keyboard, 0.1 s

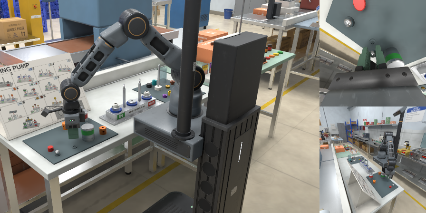R -317 670 1143, -1 100 0, -25 0 97, 17. Base. Camera 730, 2 43 90, 100 -4 0

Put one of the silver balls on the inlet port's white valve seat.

> d4 r22 w8 q1 x4
